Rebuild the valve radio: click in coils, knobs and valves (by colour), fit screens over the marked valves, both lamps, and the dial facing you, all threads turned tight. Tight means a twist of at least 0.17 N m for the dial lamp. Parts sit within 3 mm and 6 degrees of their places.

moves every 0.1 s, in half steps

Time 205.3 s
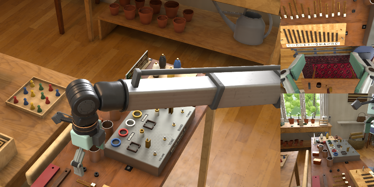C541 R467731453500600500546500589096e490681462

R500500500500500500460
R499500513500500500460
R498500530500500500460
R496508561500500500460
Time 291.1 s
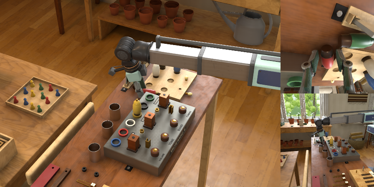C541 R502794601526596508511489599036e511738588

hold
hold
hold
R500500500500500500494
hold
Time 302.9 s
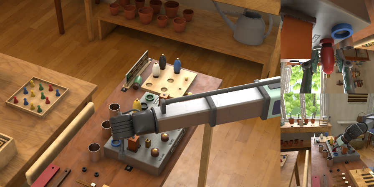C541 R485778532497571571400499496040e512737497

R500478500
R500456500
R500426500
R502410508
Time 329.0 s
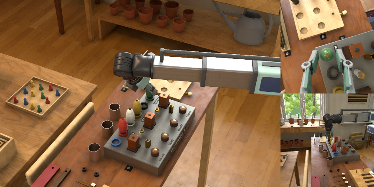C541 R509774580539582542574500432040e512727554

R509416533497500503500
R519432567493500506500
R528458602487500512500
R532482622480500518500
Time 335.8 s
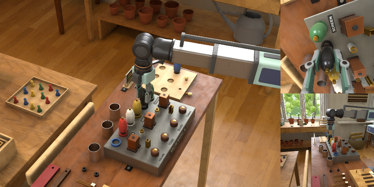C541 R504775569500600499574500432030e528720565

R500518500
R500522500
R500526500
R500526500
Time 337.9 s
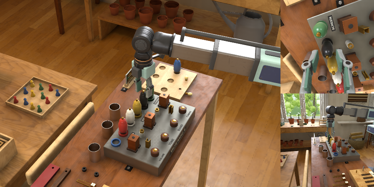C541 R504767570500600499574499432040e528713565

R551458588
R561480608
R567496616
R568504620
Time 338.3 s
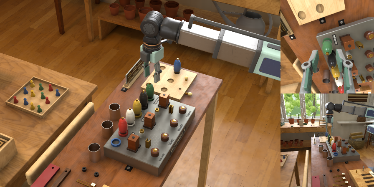C541 R513761586500600499574499432040e536708579

R568508620502500499500
R568508620
R568510620
R568510620
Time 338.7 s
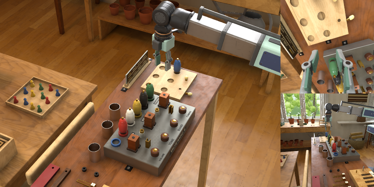C541 R524763605500600499574500432040e546709595

R568512620
R566516619
R562524612
R556532597
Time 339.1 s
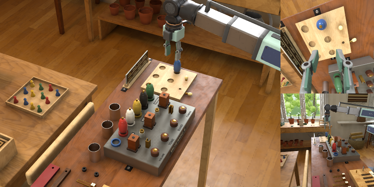C541 R535765625500600499574500432040e555711611

R541538572
R527538546
R513528523
hold
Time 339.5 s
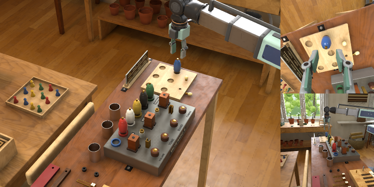C541 R540771634500600499574500432040e560716620

hold
R500502500
hold
hold
R498522501
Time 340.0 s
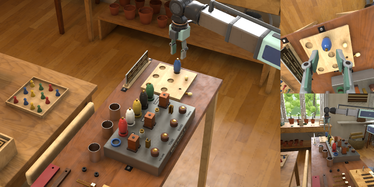C541 R540772635500600500574500432040e560717620

R498544501
R498568501
R498580501
R500576500
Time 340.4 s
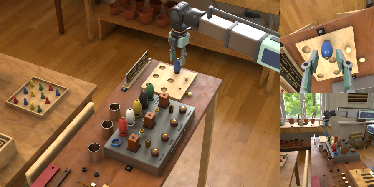C541 R540782635500600500574500432040e560725620

R500566500
R500544500
R500526500
hold
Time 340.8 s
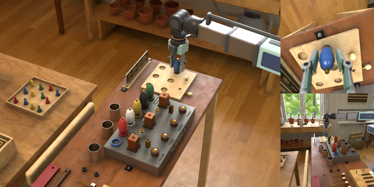C541 R540790635500600500574500432040e560732620

R500504500
hold
R500500500502500501460
hold
hold
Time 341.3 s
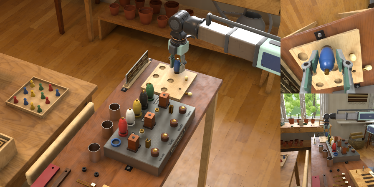C541 R540790635500600500574501432040e560732619

R500500500500500500500
hold
hold
hold
hold
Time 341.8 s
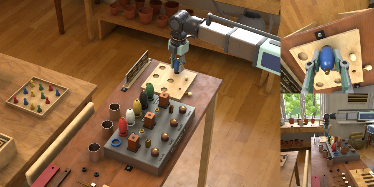C541 R540790635500600501574501432030e560732619

R500480500
R500458500
R498424499
R496398493
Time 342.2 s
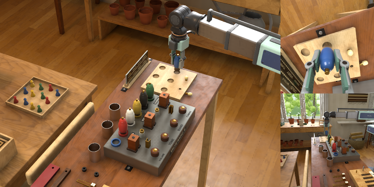C541 R540783635500600501574501432030e560728619

R491380484
R486370471
R474374451
R462386432
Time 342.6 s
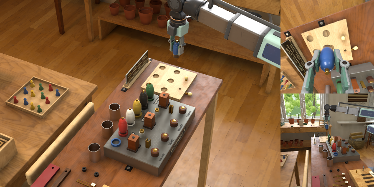C541 R537762630500600501574501432030e558711616

R450414410
R444440393
R436468381
R433486375
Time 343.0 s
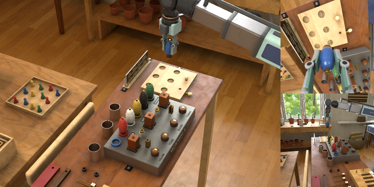C541 R528752613500600501574501432030e551701603

R431494372
R431498372
R431498372
R431498372
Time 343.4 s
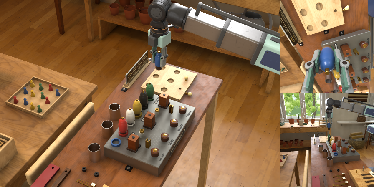C541 R517752592500600501574501432030e541700585

R432498374
R432498374
R432498374
R431500372
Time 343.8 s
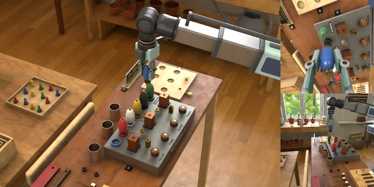C541 R506752571500600501574501432030e531700568

R431500372
R431498372
R430498374
R430498374
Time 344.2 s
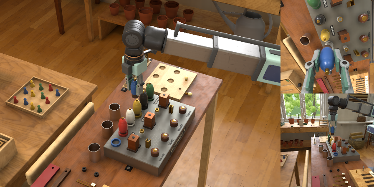C541 R495751551500600501574501432030e521699550

R432504374
R433514375
R439538382
R444564395
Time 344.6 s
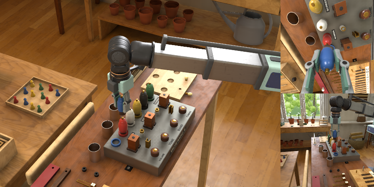C541 R484755531500600501574501432030e510701533

R457588419
R470598444
R483590469498500501500
R494572485
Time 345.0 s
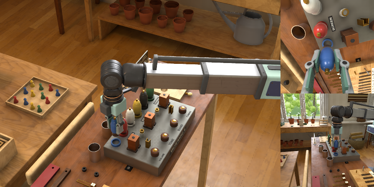C541 R479769522500600500574500432030e504713523

R498544494
R499522498
hold
hold
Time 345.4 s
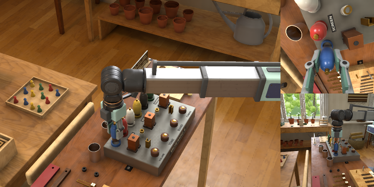C541 R479774521500600500574500432030e504718523

hold
R501506502
R501512502
R501516502
R500516500
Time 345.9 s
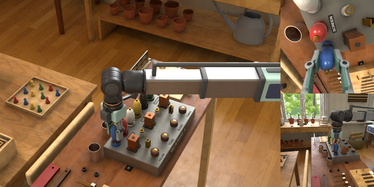C541 R479775521500600500574500432030e504720523

R500518500
R500522500
R500526500
R500526500
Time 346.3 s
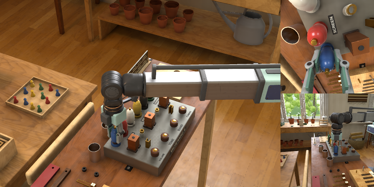C541 R479779521500600500574500432030e504723523

R500524500
R500528500
hold
R500528500
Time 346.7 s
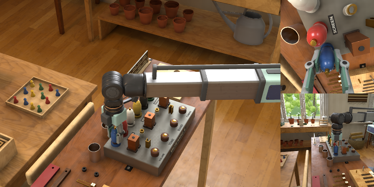C541 R479779521499600500574501432030e504723523

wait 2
R500514500
R500504500499500498510
R500502500
hold
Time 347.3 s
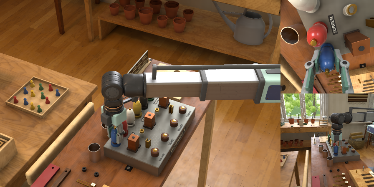C541 R479779521500600500574500432036e504723523

hold
R500496500
R500480500
R500460500
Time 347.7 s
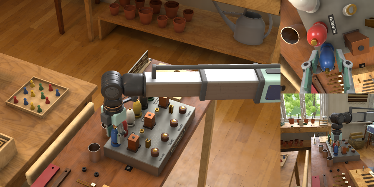C541 R479778521500600500574500432040e504723523

R500432500
R496414499500498500500
R477412492500494500500
R454426484500486500500
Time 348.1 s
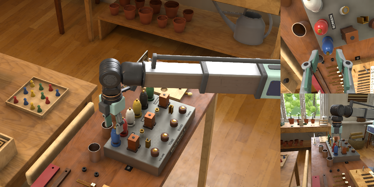C541 R477765521500600500575500434040e503712523

R427474475500476500500
R411524471500468500500
R416570473500466500500
R432590477500470500512
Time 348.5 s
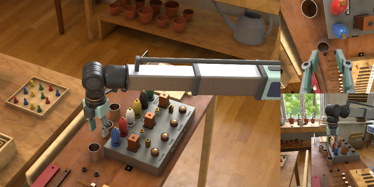C541 R464768516500600500585500447040e490712519

R459584486500478500500
R479568491
R493542496
R498520499
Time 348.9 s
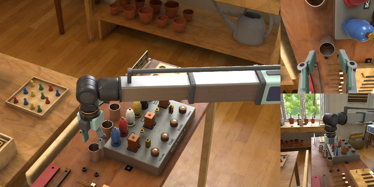C541 R460779515500600500588500453052e485722517

hold
R500502500
hold
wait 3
R500524500
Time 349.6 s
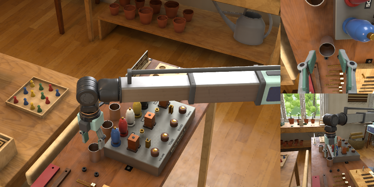C541 R460779515500600500588500453052e485723517

R501548502500498500500
R501564502
R501562502
R500544500
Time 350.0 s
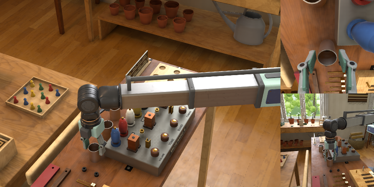C541 R460788515500600500589500454052e485730517

R500528500
hold
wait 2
R500500500500500500484
hold
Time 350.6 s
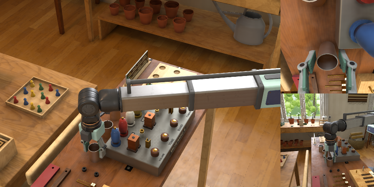C541 R460791515500600500589500454052e485733517

hold
hold
hold
hold
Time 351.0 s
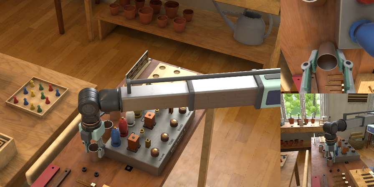C541 R460791515500600500589500454041e485733517

R500500500500500500493
hold
hold
R500482500
R500460500500498500500
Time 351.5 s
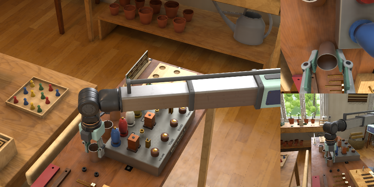C541 R460790515500600500589500454041e485733517

R502428501500492500500
R507406504500484500500
R513388509500474500500
R521378515500466500500
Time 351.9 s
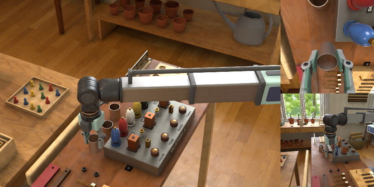C541 R461777516500600500592500461041e486721518

R532380524500458500500
R546390533500454500500
R565410548500454500500
R581432561500456500500
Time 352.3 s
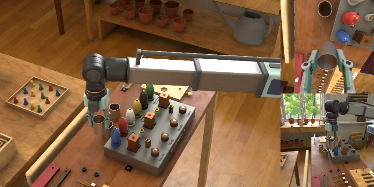C541 R468759520500600500599500484041e492705522

R591458566500462500500
R590476564500470500500
R573498553501480498500
R551510536
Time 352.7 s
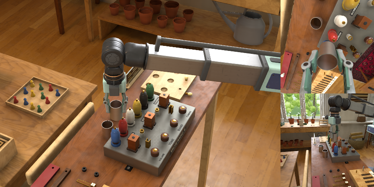C541 R482753531499600499600501503041e507701531

R526514520
hold
R503504503500500500500
hold
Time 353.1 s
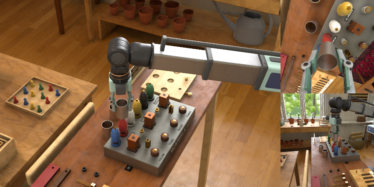C541 R485755533500600500600500504041e509702533

hold
hold
R500512500
R501526502
R501544502501500502500
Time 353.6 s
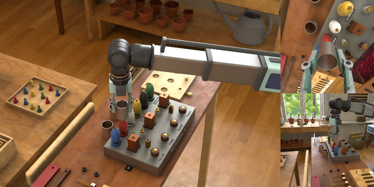C541 R485757533500600500600500504041e510704533

R501558502
R500568500
R500572500
R500570500
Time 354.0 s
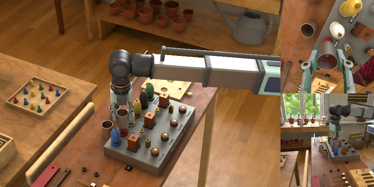C541 R485768534500600500600500504041e510712533

R500562500
R502550499
R500536500
R500526500
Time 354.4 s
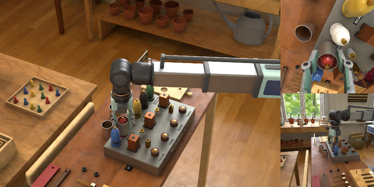C541 R485776534500600500600500504041e510720533

R500518500
R500514500
R500510500
hold
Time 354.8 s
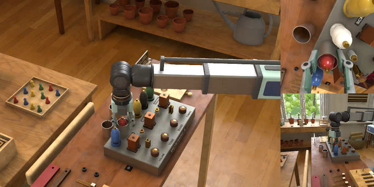C541 R485778534500600500600500504041e510722533

hold
R500500500
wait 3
R500500500500500500510
R500500500500500500509
